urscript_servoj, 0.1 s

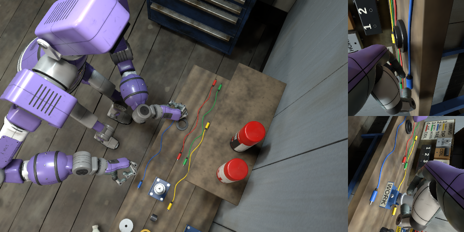R joints -13 54 2 136 17 -33 -36, 379 -271 111, 65 -36 -67, 41 91 -9, 13, tips 17 27 106, 17 66 107, 6 44 74, -10 40 66. L joints 28 4 -45 91 -62 -87 20, 421 137 12, 11 85 -51, -99 12 0, 12, tips 17 -28 106, 18 -66 108, 7 -43 75, -10 -40 66. Torso joints 428. Base. Camera 538 -286 1320, -9 26 -96, 90 43 3
servoj([-0.2236, 0.9376, 0.0331, 2.3670, 0.2947, -0.5831, -0.6361]) # right
rq_move(221) # right
set_thumb([0.017, 0.027, 0.106]) # right
set_index([0.017, 0.066, 0.107]) # right
set_middle([0.006, 0.044, 0.074]) # right
set_ring([-0.010, 0.040, 0.066]) # right
servoj([0.4826, 0.0719, -0.7902, 1.5852, -1.0802, -1.5140, 0.3419]) # left
rq_move(222) # left
set_thumb([0.017, -0.028, 0.106]) # left
set_index([0.018, -0.066, 0.108]) # left
set_middle([0.007, -0.043, 0.075]) # left
set_ring([-0.010, -0.040, 0.066]) # left
set_torso([0.428])
set_base([0.000, 0.000, 0.0000])

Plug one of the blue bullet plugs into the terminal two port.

servoj([-0.2224, 0.9377, 0.0322, 2.3663, 0.2949, -0.5831, -0.6362]) # right
set_index([0.017, 0.067, 0.107]) # right
servoj([0.4832, 0.0690, -0.7895, 1.5455, -1.0820, -1.4930, 0.3754]) # left
set_thumb([0.017, -0.027, 0.106]) # left
set_index([0.017, -0.067, 0.107]) # left
set_middle([0.006, -0.043, 0.075]) # left
